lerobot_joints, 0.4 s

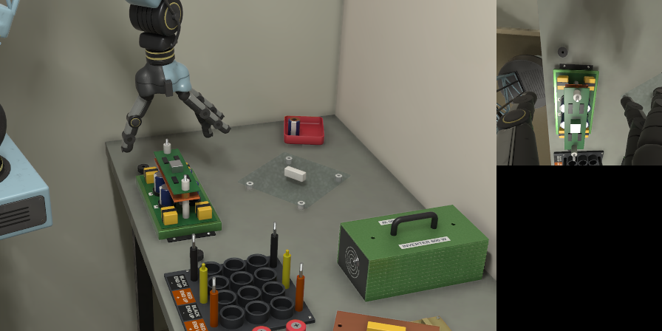R joints -9 19 10 132 -11 26 41, 521 139 129, 6 -1 -100, 97 -23 6, 152, tips 0 -91 176, 30 125 157, 0 89 178, -30 122 160. Torso joints 541. Base. Camera -179 -1329 922, 46 75 -47, 86 -52 2
{"j1.pos": -9.0, "j2.pos": 19.5, "j3.pos": 9.7, "j4.pos": 131.8, "j5.pos": -11.1, "j6.pos": 26.3, "j7.pos": 41.3, "grip.pos": 100, "thumb_x.pos": 0.0, "thumb_y.pos": -90.8, "thumb_z.pos": 176.4, "index_x.pos": 30.3, "index_y.pos": 124.6, "index_z.pos": 157.0, "middle_x.pos": 0.0, "middle_y.pos": 89.1, "middle_z.pos": 178.4, "ring_x.pos": -30.3, "ring_y.pos": 121.9, "ring_z.pos": 159.5, "t1.pos": 540.6, "forward.pos": 0.0, "left.pos": 0.0, "turn_left.pos": 0.0}

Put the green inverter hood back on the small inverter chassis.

{"j1.pos": -5.7, "j2.pos": 13.3, "j3.pos": 11.8, "j4.pos": 129.8, "j5.pos": -7.5, "j6.pos": 34.2, "j7.pos": 35.1, "grip.pos": 84, "thumb_x.pos": 0.0, "thumb_y.pos": -76.3, "thumb_z.pos": 175.9, "index_x.pos": 30.3, "index_y.pos": 125.3, "index_z.pos": 156.7, "middle_x.pos": 0.0, "middle_y.pos": 72.6, "middle_z.pos": 178.0, "ring_x.pos": -30.3, "ring_y.pos": 124.6, "ring_z.pos": 157.0, "t1.pos": 540.6, "forward.pos": -0.1, "left.pos": 0.0, "turn_left.pos": 0.0}
